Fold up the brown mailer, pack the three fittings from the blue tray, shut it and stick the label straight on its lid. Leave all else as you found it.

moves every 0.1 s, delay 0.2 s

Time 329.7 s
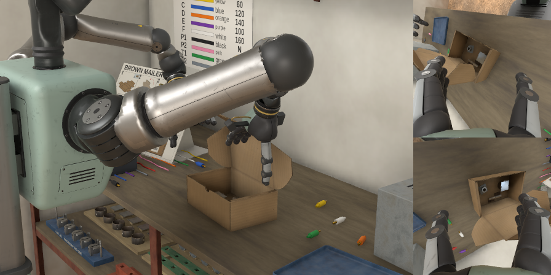C517 R522632639481591537457458580126t500424645i523574647m500574647r477574647e528554537 L485636710523574437433559545126t500576645i523426647m500426647r477426647e392562732

R502497497501502503500t500502500i500497500m500497500r500497500 L498499498502502498500
R511488494503506513500t500506500i500494500m500494500r500494500 L493498495510508492500e492501501
R519483492504511522500t500509500i500491500m500491500r500491500 L490498489518514489500e487500501
R524487495502516527500t500510500i500490500m500490500r500490500 L494502481522514492500e496493498
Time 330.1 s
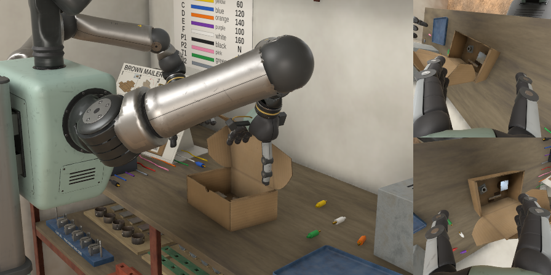C517 R524630638475588540464453581125t500427645i523570647m500570647r477570647e528556534 L484635710524577440439560552126t500575645i523426647m500426647r477426647e390561732

R525493500498518528500t500510500i500490500m500490500r500490500 L502507474524511497500
R524497504496519528500t500508500i500490500m500490500r500490500 L511514467526507504500
R524498505496520528500t500506500i500489500m500489500r500489500 L517519461527504509500
R524498504496521528500t500506499i500489500m500489500r500489500 L521522458527501512500
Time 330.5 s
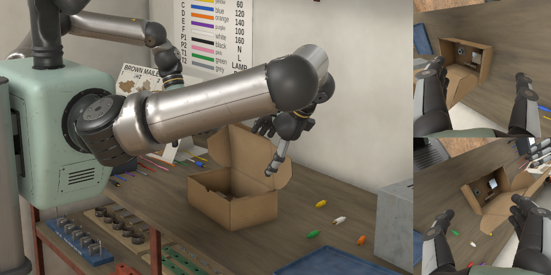C517 R534626638453574549507448585102t500439646i523558647m500558647r477558647e531564532 L484639700520592467453539579126t500575645i523426647m500426647r477426647e394556729

R523498504496520528500t500506499i500489500m500489500r500489500 L521526461525500511500
R522498504496520528500t500508499i500489500m500489500r500489500 L519531475517500508500e566507470
R521497505496520527500t500508500i500490500m500490500r500490500 L515536491509500504500
R520497508495521527500t500509500i500495500m500495500r500495500 L508540502
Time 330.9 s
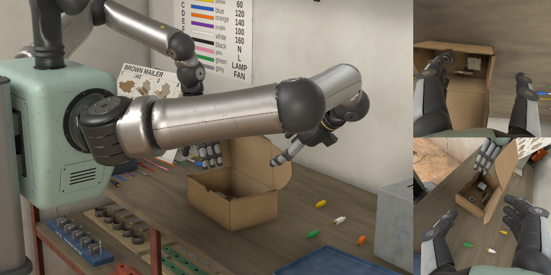C517 R545625640442554561551466579081t500445645i523545647m500545647r477545647e534575533 L493651685505600500450502587126t500575645i523426647m500426647r477426647e425551715

R520498511496519526500t500510500i500496500m500496500r500496500 L503541504
R526501517497515521500t500510500 L500540503
R528507523498510514500t500503500i500497500m500497500r500497500 L500535501e512521499
R521517527499505506500i500499500m500499500r500499500 L500527501
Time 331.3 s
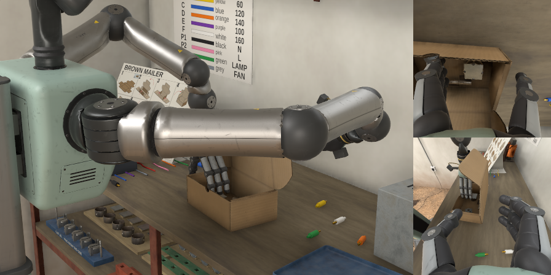C517 R555624645443537574578495562065t500455645i523538647m500539647r477539647e536586535 L496669686504600503450500587126t500575645i523426647m500426647r477426647e434562714

R510527525t500502500 L499519500
R498535519t500503500i500498500m500498500r500498500 L498515499
R492535511t500514498i500493499m500493499r500493499 L498512499
R494520504t500501500i500501500m500501500r500500499 L498508499
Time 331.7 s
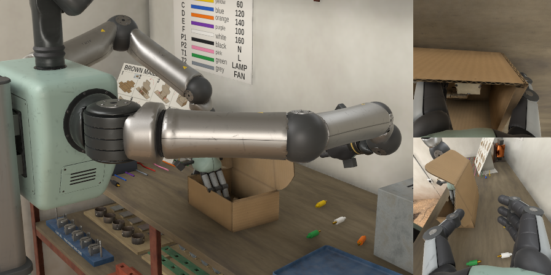C517 R562635655444534576581500559062t500457645i523537647m500537647r477537647e537592548 L496678686505600503450500587126t500576645i523425646m500425646r477426647e436567714

R498506501t500501500i500502500m500502500r500502500 Lm500501500
Rt500497500 Li500502501
hold
Rt500499500i500501500 Li500503501m500502501
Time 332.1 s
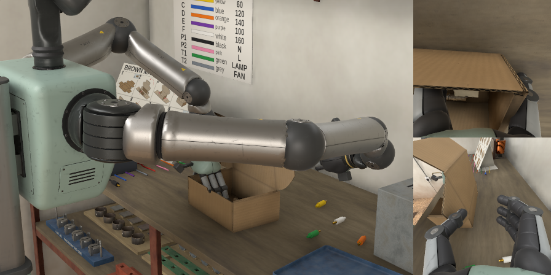C517 R560641657445534576581500559057t500461645i523537647m500537647r477537647e537595549 L496679686506600501450502587126t500576645i523424646m500425646r477426647e435568715

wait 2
R499499500
Li500504502m500502501
hold
R499499500 Lt500499500
Li500505502m500503501
R492499495 L499506498
R483499489e500500478 L499507498t500498501
R478499486 Li500505502
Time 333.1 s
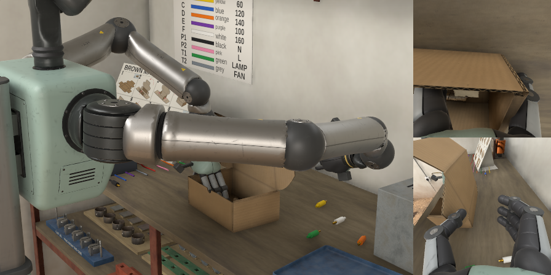C517 R560641657445534576581500559059t500461645i523537647m500537647r477537647e537596548 L496679686506600500450503587126t500576644i523425646m500426646r477426647e435568715

R477499486500499500500 L498508499
R477500490
R476500494
R476500500
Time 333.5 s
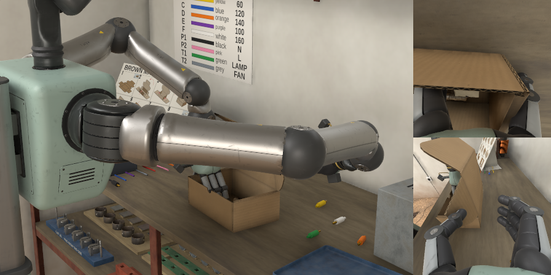C517 R551640651445535576581499559058t500461645i523537647m500537647r477537647e535596536 L496679686506600500450503587126t500576644i523425646m500426647r477426647e435568716

R479499505
R482500512t500497500 Lt500497501
R484500517 Li500506503m500502501
R490499514
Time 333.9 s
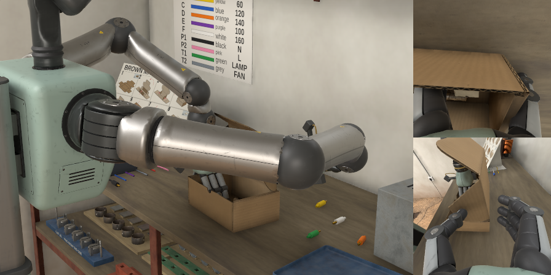C517 R541641652444535575580500560057t500462645i523537647m500537647r477537647e535599533 L496679686506600500451503587126t500576644i523425646m500426646r477426647e435568716

R495499507
Rt500498501 Lt500498502
Rt500499501
hold
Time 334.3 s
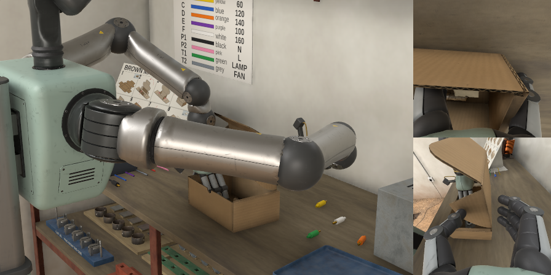C517 R538641656444535575580500560059t500460645i523537647m500537647r477537647e535599535 L496679686506600500451503587126t500576645i523425646m500426647r477426647e435568716

Lt500497501i500507502
hold
R499500503t500502500i500498500m500497500r500498500 Li500508503
R498500509t500506500i500494500m500494500r500494500
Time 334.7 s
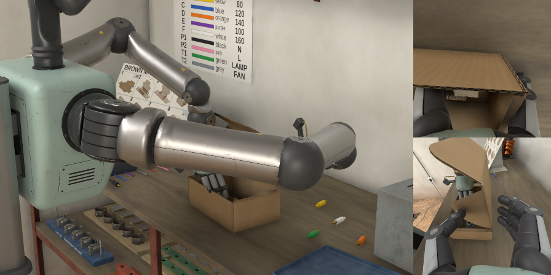C517 R538640656444535575580500560060t500459645i523537647m500537647r477537647e535600535 L496679686506600500451503587126t500576645i523425646m500426646r477426647e435568715

R497500515t500510500i500491500m500491500r500491500
R496500517t500512500i500489500m500489500r500489500 Lt500496501i500509503
R496500517t500513499i500488500m500488500r500488500 Lm500503501
R496500516t500503499i500488500m500488500r500488500
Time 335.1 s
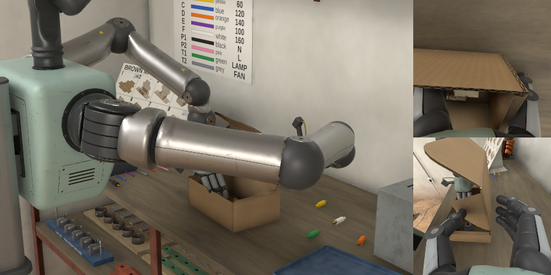C517 R537640660444534575580500560049t500464646i523531647m500531647r477531647e536600539 L496679686506600500451503587126t500576645i523425646m500426646r477426647e435568716

R496500515t500498499i500488500m500488500r500488500
R496499514t500506499i500499499m500499499r500499499
R497499512t500508499m500502499e501498510 Li500509503
R498499509t500511499i500502499m500502499r500502499 Li500509504
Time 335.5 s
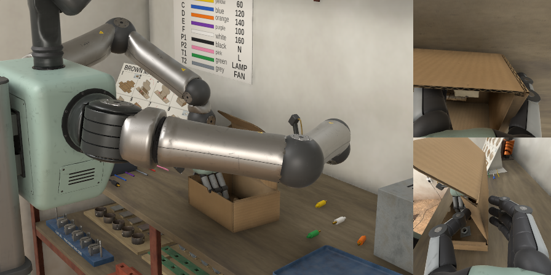C517 R536641666444535575580500560032t500469645i523519647m500518647r477519647e536601543 L496679686506600500451503587126t500575645i523425646m500426647r477426647e435568715

R498500506t500508499 Lt500497502i500510504
Rt500506499i500498500m500498500r500498500
R498500501t500506499i500497500m500497500r500497500
R498500499t500506499i500497500m500497500r500497500
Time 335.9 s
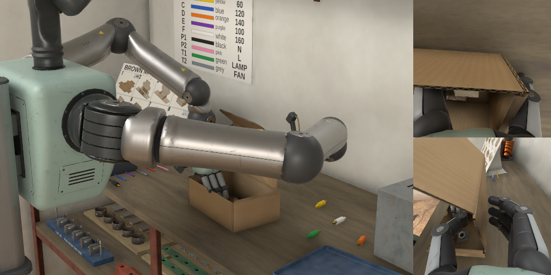C517 R535641670444535575580500560025t500477644i523520646m500519646r477520646e537601546 L496679686506600500451503587126t500575645i523425646m500426647r477426647e435568715

R498500499t500507498i500496499m500496499r500496499
R497499499t500507498i500496499m500496499r500496499 Li500511504
R497499498t500507498i500496499m500496499r500496499
Rt500507498i500496499m500496499r500496499
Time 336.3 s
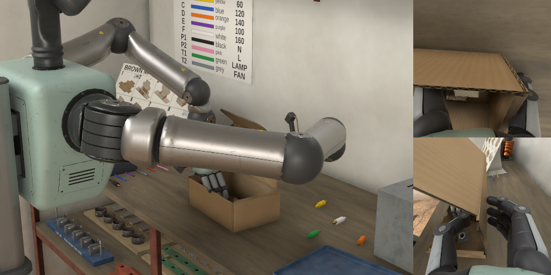C517 R534641670444535575580500560016t500481643i523516645m500515645r477516645e536601545 L496679686506600500450503587126t500575645i523425646m500426647r477426647e435568715

R499500499t500507498i500496499m500495499r500496499
Rt500507498i500496499m500495499r500495499 Lt500498501
Rt500507498i500496500m500494499r500494499 Li500512504
Rt500507498i500496500m500494499r500494499
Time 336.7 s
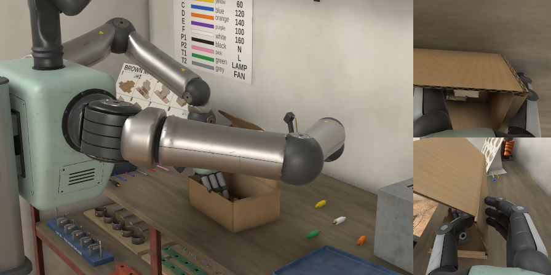C517 R534641670444535575580500560008t500486642i523512645m500512645r477513645e536601545 L496679686506600500451503587126t500575645i523425646m500426646r477426647e435568715

Rt500508497i500495499m500494498r500493498
Rt500510496i500494499m500493498r500492498
Rt500511495i500494498m500492497r500492497
R500501500t500512495r500491497 Li500512504
Rt500511496i500495498m500493498r500492497 Li500513504
Rt500509497i500497499m500495499r500494498 Lt500498500
Rt500507497
Rt500506498i500498500m500496499r500495499 Li500513505m500503502
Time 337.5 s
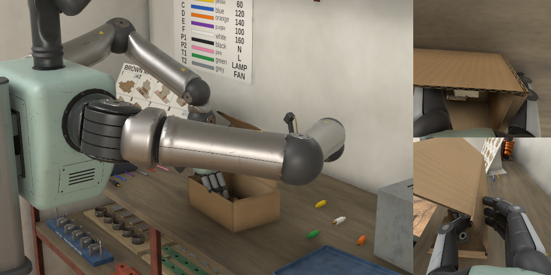C517 R534641670444534576580499560005t500487643i523509645m500510646r477511646e536601545 L496679686506600500451503587126t500576644i523426646m500426647r477426647e435568715

Rt500504499i500499500m500497499r500496499
Rt500502499m500499499r500498499
R499501499t500501500i500500499m500500499r500500499
R499501497t500500499m500501500r500501500 Lt500497502i500513504
R501501493t500499500i500501500r500501500 Lm500502500
R504500485i500502500m500501500r500501500
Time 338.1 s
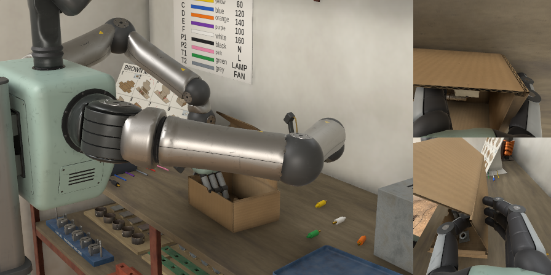C517 R534641669444535575580500560008t500486644i523510645m500511646r477512646e536601544 L497679686506600499451504587126t500576644i523426647m500427647r477426647e435568716

R506499477t500498499i500503500m500502500r500501499
R508499469t500494500i500507501m500507500r500506500
R511499464t500488501i500512501m500513500r500510500
R515500461500499501500t500485501i500516501m500516499r500513499
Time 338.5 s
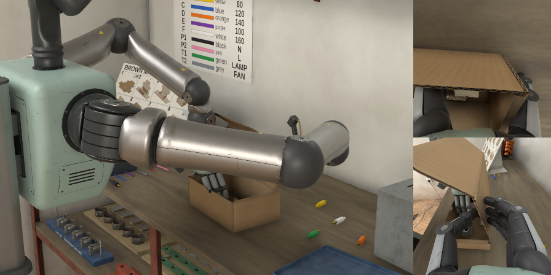C517 R536641660445535576580499559016t500482643i523514646m500516647r477518647e535600537 L496679686506600500451503587126t500576645i523426647m500426647r477426647e435568715

R518500460t500490501i500514500m500513499r500509500
R514500472t500496500i500507500m500505500r500504500e496491487
R506499489t500499500i500501500m500499500
Rr500499500 Lm500501500
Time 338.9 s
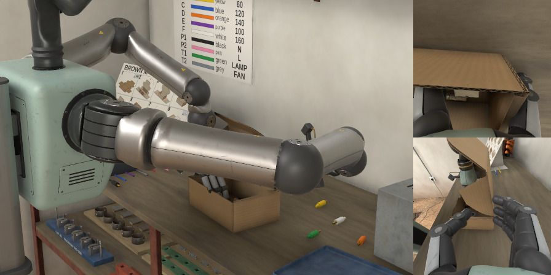C517 R543641644444534576580500560042t500471645i523530646m500531646r477529646e533598527 L497679686506600500451503587126t500576645i523426647m500426647r477426647e435568716

hold
Ri500499500 Li500514504
Lm500502501
R498500498501499496500t500502500i500498500m500499500r500498500 L498503499t500499501i500508502m500504501r500503500
R493500492506494486500t500504500i500495500m500496500r500495500 L497487497504499502500i500508501m500507500r500506500
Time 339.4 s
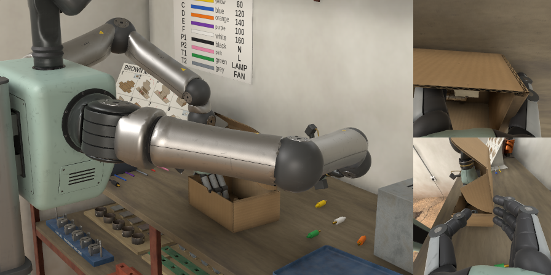C517 R543641644444534575580500560040t500471645i523528647m500528646r477528646e533597527 L497679686506600500451503587126t500576645i523426646m500426646r477426647e435568715

R488500486511489477500 L497470494504499500500t500499500i500510500m500510500r500509500
R485500484513487472500t500504500i500495500m500496500r500496500 L497457493505499497500t500500499i500509500m500510500r500510500e493472495
R484500483513487471500t500504500i500495500m500496500r500496500 L495454494505500494500t500501499i500509499m500510500r500510500e488469496
R485500484512488472500t500504500i500495500m500496500r500496500 L494454494505504493500i500509500m500510500r500510500
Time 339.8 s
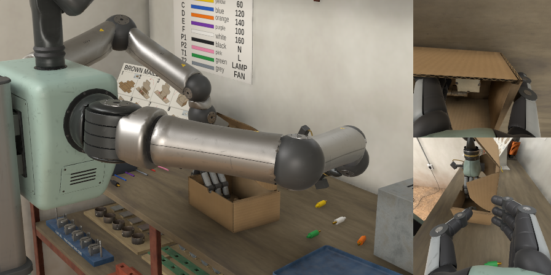C517 R541642641444538574573480566035t500473644i523525647m500526646r477524646e532594524 L496673685505600502450501586124t500575646i523434647m500433647r477432647e434564715

R486501485512488473500t500504500i500495500m500496500r500496500 L493453494504510493500i500510500m500511500r500511500
R486502485512487473500t500504500i500495500m500496500r500496500 L491453490502519497500i500510500m500511500r500511500
R486502485512487472500t500504500i500495500m500496500r500496500 L490455486501527501500i500511500m500512500r500511500e480473496
R486502484512488472500t500504500i500495500m500496500r500496500 L490456485500531503500i500511500m500512500r500511500e482474493
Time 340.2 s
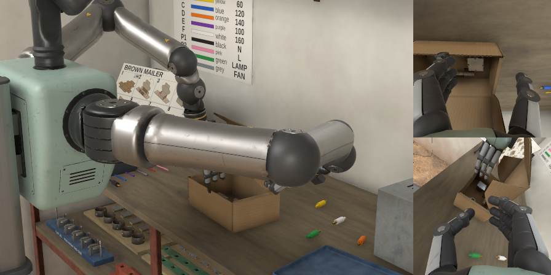C517 R534642633450548572538438568025t500478644i523518647m500521646r477519646e528589513 L494650682517598508459500591111t500576645i523447647m500448647r477447647e424548714

R485502484512488473500t500504500i500495500m500496500r500496500 L492456484500532503500i500511500m500512500r500511500e485476490
R484502485511488474500t500504500i500495500m500496500r500496500 L497459485501532503500i500511500m500511500r500512500e492477487
R483504487511488475500t500504500i500495500m500496500r500496500 L502463487503532503500i500512500m500511500r500512500e499478482
R481508492509490477500t500504500i500495500m500496500r500496500 L508467488505532503500i500505500m500505500r500505500e506479477
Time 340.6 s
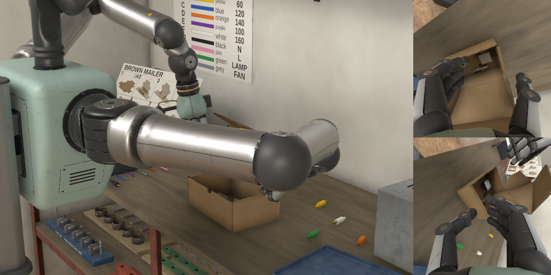C517 R529644626459555573496419559016t500482644i523513647m500516646r477515646e522588504 L490631675516599502504498600097t500576645i523460647m500462647r477460647e417537710

R477513497507492480500t500504500i500495500m500496500r500495500 L513470488506532502500i500505500m500505500r500505500e510480473
R473517502504495484500t500504500i500495500m500496500r500495500 L516472488507532502500t500490503i500504499m500504499r500504499
R470520507502497488500t500504501m500496501r500495500 L517475490508532501500t500476507i500511498m500510498r500511498
R466524512500499491500t500504501m500496501r500495500 L519477492508531501500t500463506i500516496m500516496r500516496
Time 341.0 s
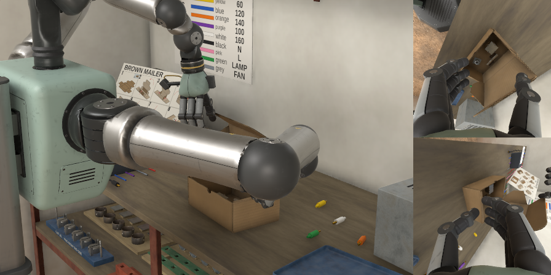C517 R520648623467558575462420546007t500487644i523507647m500512646r477510646e518589498 L495617669513599503550491586089t500576645i523468647m500469647r477468647e419528699

R464526516499500493500t500504500m500495500 L522480496506526501500t500460500i500517496m500516496r500517496
R464528518499501494500t500505500m500495500 L527487504503519502500t500467495
R468527518499501495500t500506498i500497499m500496499r500497499e517507527 L531495512500511504500t500513494i500489503m500488503r500488503
R476525520499501496500t500515492i500492496m500491496r500492496e518507530 L533502518498505505500t500520496i500485504
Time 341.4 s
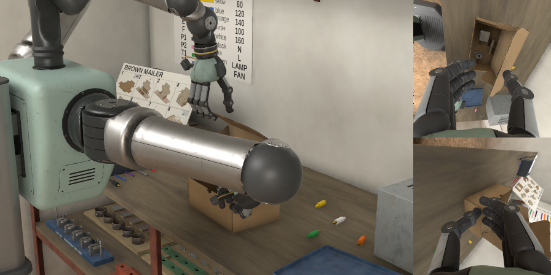C517 R506659629474562574451425545000t500491645i523504647m500507647r477505647e522593504 L504608666513599507581485556036t500539650i523485643m500485643r477485643e425523688

R486522521499500497500t500516491i500492496m500490495r500491496e516511529 L533507522496501506500t500517497m500486503
R494520520t500508496i500497499m500494497r500497499e513511527 L530510521496500507500t500503498
R501514519t500499500i500504502m500497498r500504502e510508522 L524509516497500506500t500494499
R506508513m500496499 L512505507t500491499
